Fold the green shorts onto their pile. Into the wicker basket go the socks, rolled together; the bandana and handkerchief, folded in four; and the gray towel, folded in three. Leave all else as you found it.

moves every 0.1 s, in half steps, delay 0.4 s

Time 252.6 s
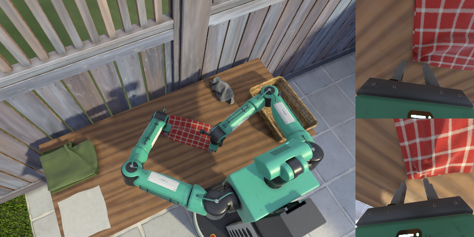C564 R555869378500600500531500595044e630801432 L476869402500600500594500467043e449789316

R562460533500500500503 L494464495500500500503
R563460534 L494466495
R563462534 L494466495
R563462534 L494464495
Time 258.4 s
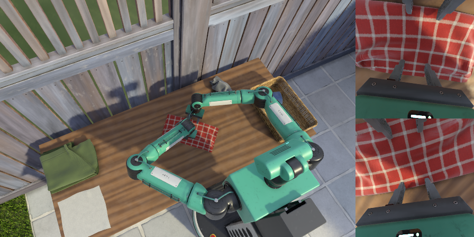C564 R525876425495599487406500533051e620802428 L516876397504599513594500467050e454795324

hold
hold
R503500499
L503500499
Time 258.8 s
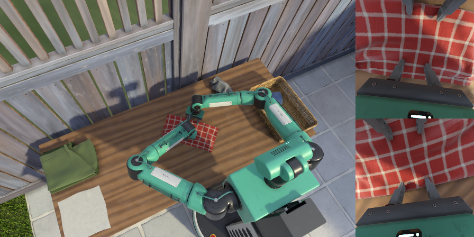C564 R525877425495599487406500533051e620803428 L517877397505599514594500467050e454796324

R503502499
R503502499 L501502498
R503504499 L500502500
L502502501
L504502500
L503502499
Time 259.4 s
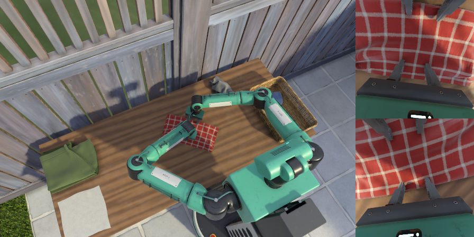C564 R525878425495599487406500533051e620803428 L517878397505599514594500467050e454796324

R501500498
R501502498 L503500499
L503502499
R503502499
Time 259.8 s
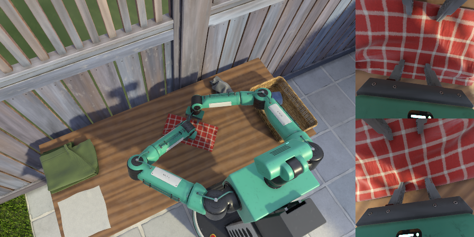C564 R525878425495599487406500533051e620804428 L517879397505599514594500467050e454797324

L503500499
R504500497501500498497 L503500499500500500497
R503500499501500498490
R501500498500500500505
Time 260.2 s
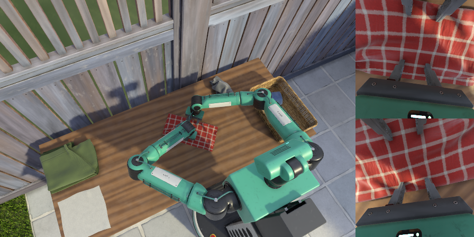C564 R525879425495599487406500533051e620804428 L517879397505599514594500467050e454797324

R503500499499500502509
R503500499
hold
L500500500500500500503
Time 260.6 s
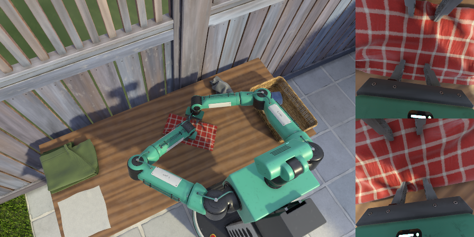C564 R525879425496599487406500533041e619804427 L517879397505599514594500467048e454797324

hold
hold
L503500499500500500497
hold
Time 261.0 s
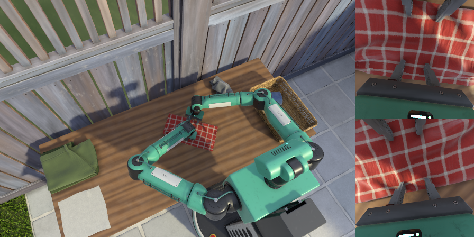C564 R525879425495599487406500533050e620804427 L517879397505599514594500467048e454797324

L502500496
L501500494
L498500490
L498500490
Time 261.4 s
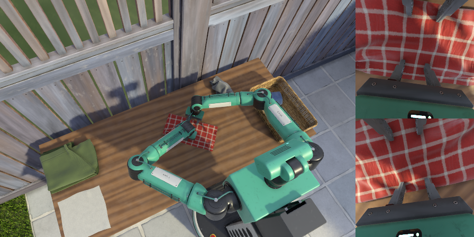C564 R525879425495599487406500533050e620804427 L517879398505599513594500467048e454797324

L498500490500500500503
L498500490
L499502488
L498502490499500502497
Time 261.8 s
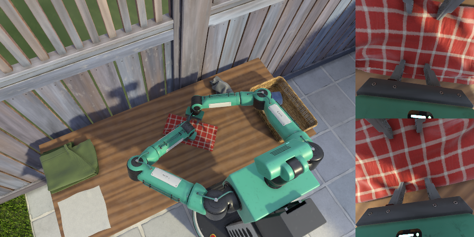C564 R525879425495599487406500533050e620804427 L516879396505599514594500467047e454797323

L498500490
L499500493
L501502494
L502502496500500500500
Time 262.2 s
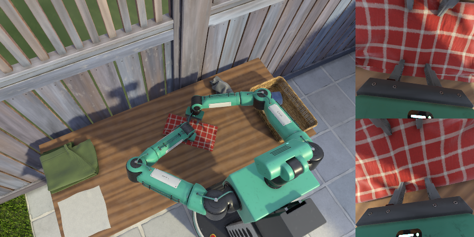C564 R525879424495599487406500533050e620804427 L516879395505599514594500467048e453797322

hold
L501500498500500500503
hold
hold
L501500498499500502497
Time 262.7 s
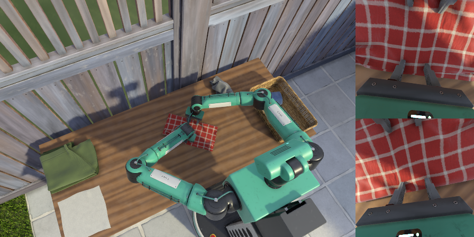C564 R525879424495599487406500533050e619804427 L515879394505599514594500467047e453797321

hold
hold
hold
hold
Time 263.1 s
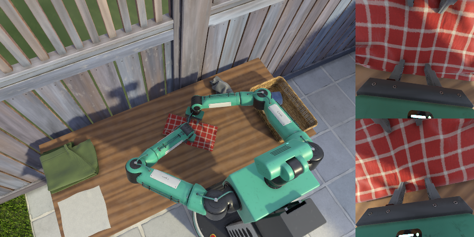C564 R525879424495599487406500533050e619804427 L515879394505599514595500467050e453797321

L501502498
R503502499 L503504499500500500503
R503504499
R503506499
hold
L501506498
R503506499500500500492 L501506498500502500490
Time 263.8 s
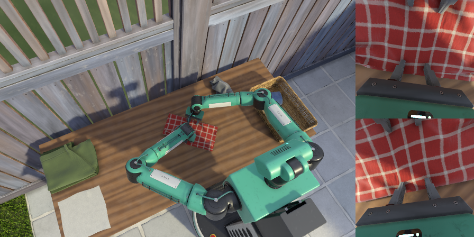C564 R525879424495599487406500533050e619804427 L515879394505599514595500468050e453797321

hold
hold
hold
R503508499500500500490 L501504498499500502492
R503506499
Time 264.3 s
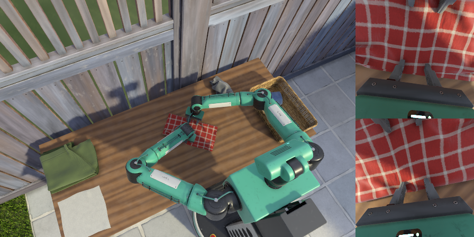C564 R525879424495599487406500533042e619804427 L515879394505599514594500467040e453797321

L500506500
hold
R503506499500500500492 L501506498500500500492
L501504498
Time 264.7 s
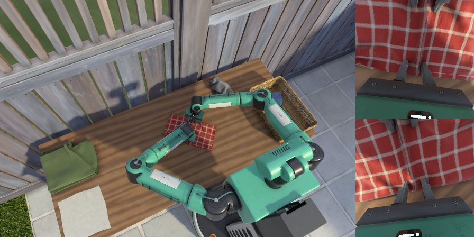C564 R525879424495599487406500533033e619804427 L515879394505599514594500467033e453797321

hold
L501506498
R503506499500500500492 L501506498500500500491
hold
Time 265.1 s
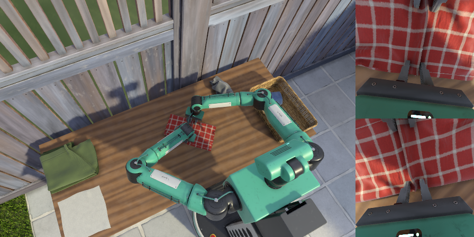C564 R525879424495599487406500533025e619804427 L515879394505599514594500467025e453797321

hold
hold
R503506499500500500491 L500504500499500502493
hold
L500506500
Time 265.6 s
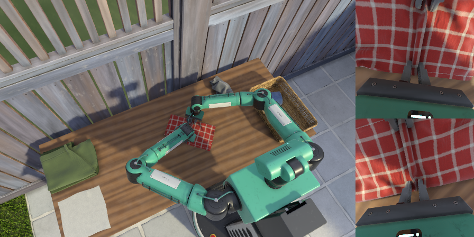C564 R525879424495599487406500533018e619804427 L515879394505599514594500467016e453797321

R503508499
R503506499500500500495 L501504498500500500494
L501504498500500500494
L500506500
hold
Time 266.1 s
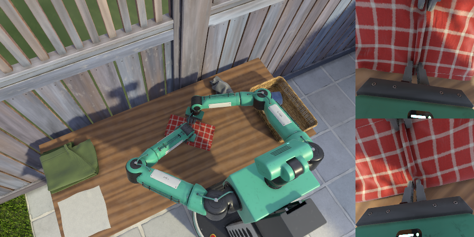C564 R525879424495599487406500533008e619804427 L515879394505599514594500467012e453797321

hold
R503508499
L500504500
hold
R503506499
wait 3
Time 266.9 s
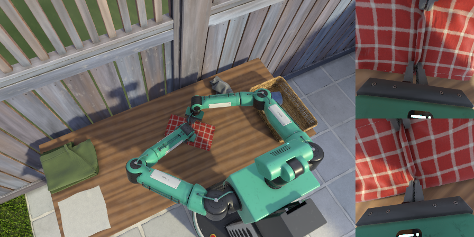C564 R525879424495599487406500533002e619805427 L515879394505599513594500467008e453797321

R503504499 L500502500
hold
hold
L501502498
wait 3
R504498500 L500496500
R504490500 L500488500
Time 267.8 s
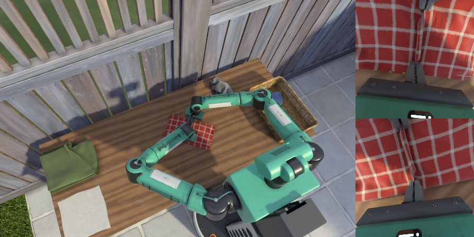C564 R525879424495599487406500533002e619804427 L515879394505599514594500467003e453797321

R503478499 L500476500
R503464499 L501464498500498500500
R504454497 L502456496
R504450497500498500500 L504450497499498502500
R503448499 L503448499
R502446501 L502446501
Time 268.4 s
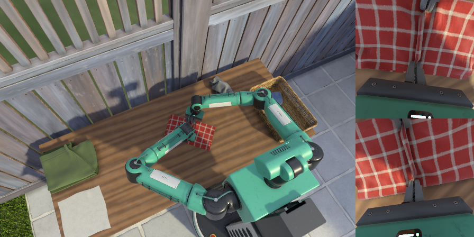C564 R525876424495599487406500533002e620803428 L515876394505599514594500467003e452795320

R504448500e500470504 L500446500e496470503
R505446498 L500446500
R505444498 L501444498
R505442498500502500500 L501442498500502500500
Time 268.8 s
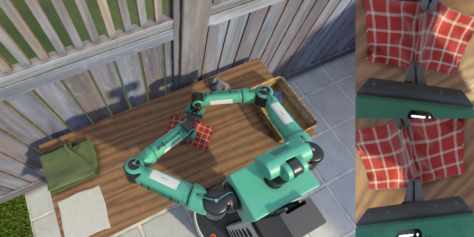C564 R525866424495599487405500532002e621798429 L515866394504599513595500468003e451791319

R504442500500504500500 L500442500500504500500
R505440498500506500500 L499440502499506502500
R505438498500508500500e501468503 L499438502497508501500
R508440497501508498500e499468502 L500440500500508500500
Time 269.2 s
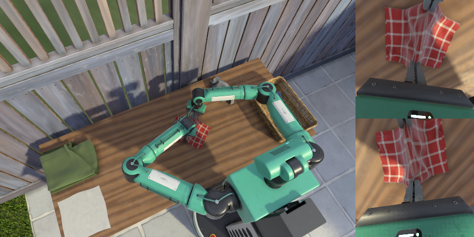C564 R526855424495599487405500532002e622791431 L515854394504599513595500468003e450785318

R513442493500508500500e509468504 L504444496500508500500
R520448488500508500500 L511448492500508500500e502476501
R531452482500512500500 L519450489500512500500
R541456476500514500500 L528456485500514500500
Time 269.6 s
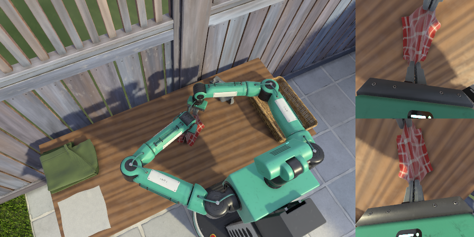C564 R526844424495599487407500536002e623786432 L514843394505599513593500464003e450780318

R550464472500514500500 L535464480500516500500
R554464469500516500500 L538466479500516500500
R555468467498518499500 L539466477500516500500
R556468465498518499500 L539468477499518502500
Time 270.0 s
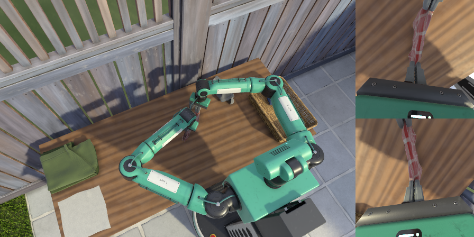C564 R531832421494599488410500544002e629779434 L516831393506599513590500457003e450774318

R556466465498516499500 L539468477499518502500
R556466468501516498500 L540468478498516499500
R556468465501516498500 L539466477498516499500
R554470464500518500500 L539468477500518500500
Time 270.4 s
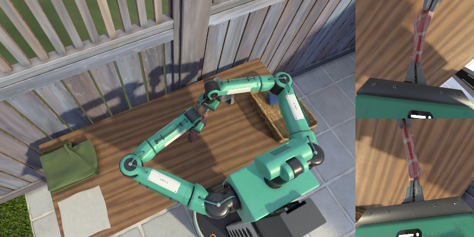C564 R540825416492599489415500553002e637776435 L523825389507599512585500448003e451772319

R554474464498520499500e542480501 L539474477500520500500e507482513
R555478463498522499500 L536480478500522500500
R554484460498522499500 L535484480500524500500
R553490457501524498500 L535488480500526500500
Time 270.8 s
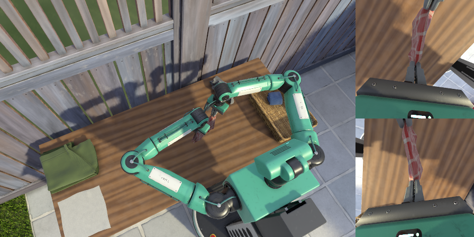C564 R553818408491599490424499564002e649772436 L532817383508599510577500436003e453767323

R552492455501526498500 L535490480500526500500
R552492455500526500500 L533492479500526500500
R547492461498524499500 L530494481500524500500
R539494466498520499500 L524494483498520499500
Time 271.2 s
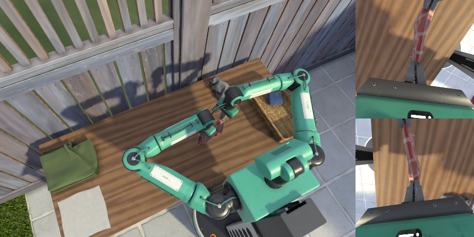C564 R564814400489599491435500576002e658769436 L539814379510599509565501424003e455765326

R529496474499514497500 L518496487498514499500
R519496485501508498500 L511496492500508500500
R511498492501504498500 L504498496500504500500
R504498496500502500500e501496498
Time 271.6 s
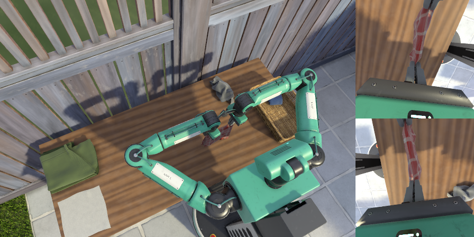C564 R573813392488599493449500586002e664767435 L545812376511599508552501415003e457764329

Re501494498
hold
hold
hold
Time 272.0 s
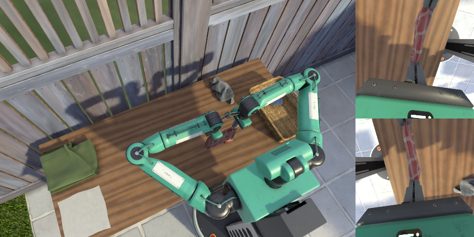C564 R577812388488599494455500589002e666766435 L548812374512599506545500411003e458764331

hold
hold
hold
hold
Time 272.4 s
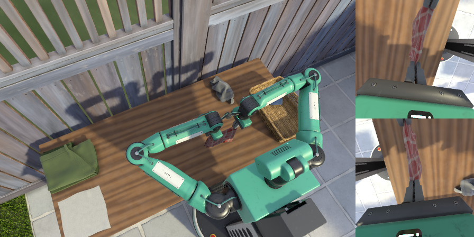C564 R577812388487599494456500590002e667765435 L548812374512599506545500411003e458764331

hold
hold
hold
hold
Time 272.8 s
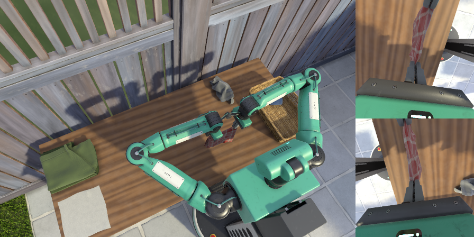C564 R577812388487599494456500590002e667765435 L548812374512599506545500411003e458764331

hold
hold
B499497500
B498490500
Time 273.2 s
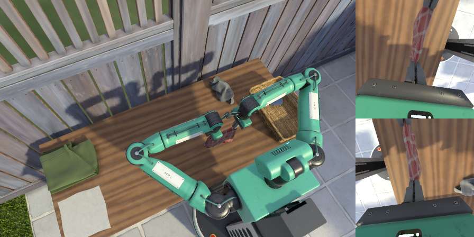C564 R577812388487599494456500590002e667765435 L548812374512599506545500411003e458764331

B496482500
B495473500
B493465500
B491458500
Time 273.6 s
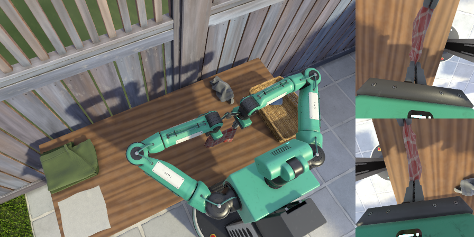C564 R577812388488599494456500590002e667765435 L548812374513599506545500411003e458764331

B489452500
B488445500
B488440500
B487436499
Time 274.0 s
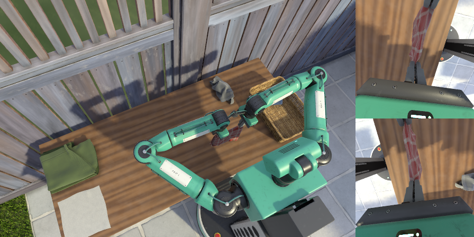C564 R590812392488599494456500590002e682765439 L561812378513599506545500411003e473764335

B486432499
L503498499 B485431500
B485430500
B485430500
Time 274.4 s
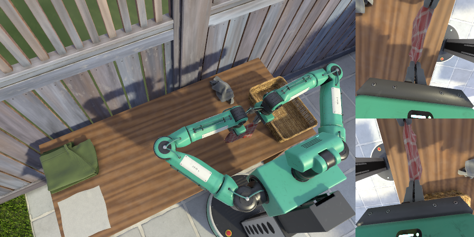C564 R610812397488599494456500590002e699765443 L581812382513599506545500411003e491764339

B485429499
B485431499
B486434500
B487438500
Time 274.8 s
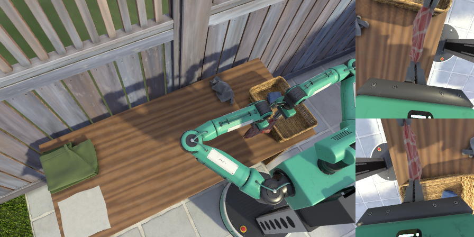C564 R643812405487599494456500590002e736765453 L614812391512599506545500411003e527764349

B488444500
B489449500
B491455500
B492462499
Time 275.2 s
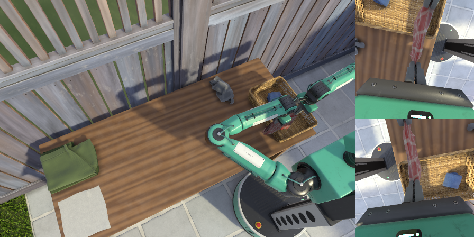C564 R672812413487599494456500590002e764765460 L643812399512599506545500411003e555764357

B493469499
B495477500
B497486500
hold
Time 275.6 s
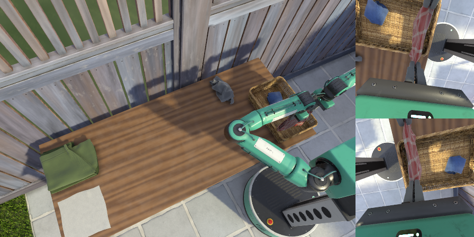C564 R690812418487599494456500590002e779765464 L661812404512599506545500411003e571764361

hold
hold
hold
hold
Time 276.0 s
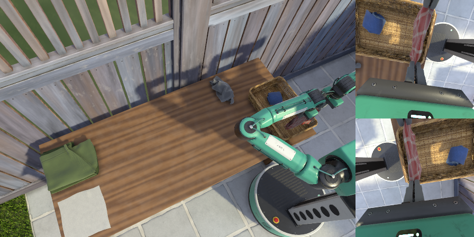C564 R701812421487599494456500590002e790765466 L672812407512599506545500411003e581764363

hold
hold
hold
hold
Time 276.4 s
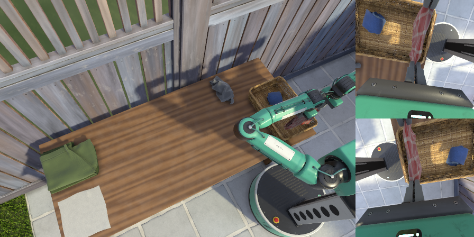C564 R700812420488599494456500590002e790765466 L671812406513599506545500411003e581764363

L501498498
hold
R504502500 L505502498
R509506500 L509508500
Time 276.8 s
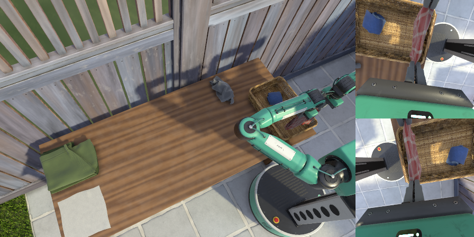C564 R700812420487599494456500590002e790765466 L671812406512599506545500411003e581764363

R514514503 L514514503
R518520504 L520520505
R521528506 L524528505
R524534505500498500500 L526532506
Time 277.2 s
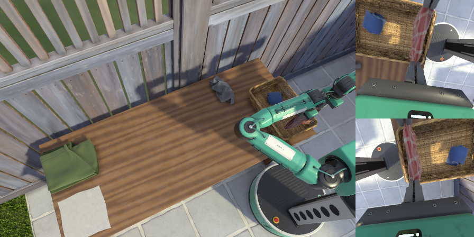C564 R701813421488599494456500590002e791766466 L672812406512599506545500411003e582765364

R521538504 L522536504
R514538503 L516540504
R509542500 L510544498
R504544497 L504544496
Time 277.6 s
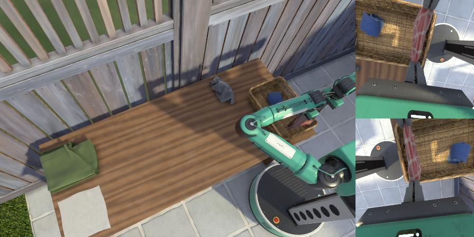C564 R705818422488599494456500590002e796770466 L676818408512599506545500411003e584767370

R502538496 L502540496
R500532496 L499534497
R502524496 L499524497
R501514498 L502514496
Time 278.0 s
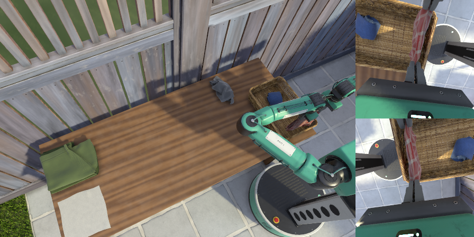C564 R707827423488599494455500589002e798775466 L679827409512599506545500411003e586773373

R501506498
L501500498
hold
hold
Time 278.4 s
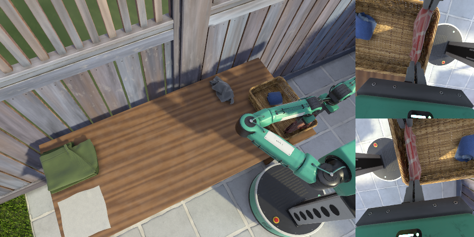C564 R707833423488599494455500589002e798778466 L679833409512599506545500411003e586776373

hold
hold
R499498497 L499500497
hold
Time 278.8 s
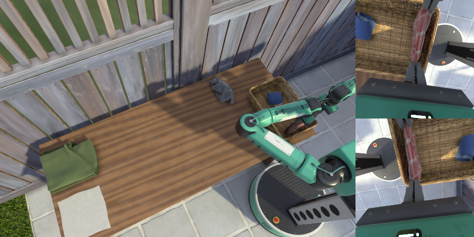C564 R707834423488599494455500589002e798779466 L679834409512599506545500411003e586777373

hold
L499498497
Le499492497
Re500494500
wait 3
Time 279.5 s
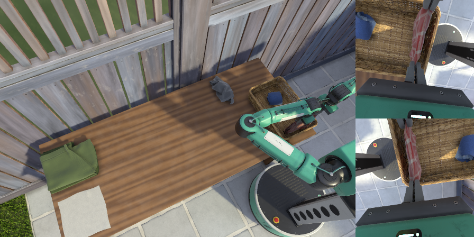C564 R707834423488599494455500589002e798779466 L679834408512599506545500411003e586776373

hold
hold
hold
hold
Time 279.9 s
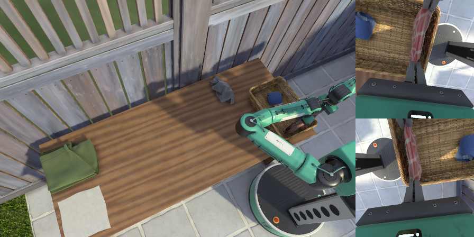C564 R707834423488599494455500589002e798778466 L679834408512599506545500411003e586775373

R499502497 L499502497
R499506497 L499506497
R497510496 L499510497
R496510498 L499510497501500498500
R496510498500502500500 L496510498
R498510499 L496508498
R498510499 L498510499
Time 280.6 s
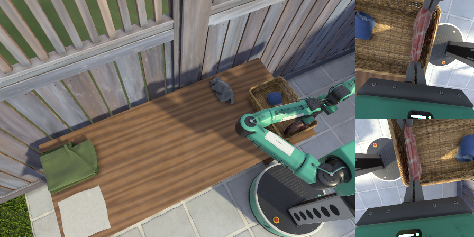C564 R707835423488599494455500589002e798779466 L679836408512599506545500411003e585776372

R498510499 L498510499
R497508501 L496508503500502500500
R496506504498500499500 L496506504
R496506504 L496506504
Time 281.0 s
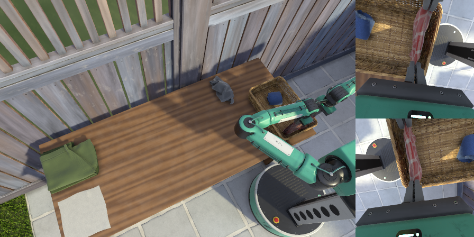C564 R706838423488599494456500590002e797780467 L678838409513599506545500411003e585778372

R497506505 L496506504498500499500
R497506505 L496506504
R496504507498500499500 L496504507
R495504506 L496502507498500499500
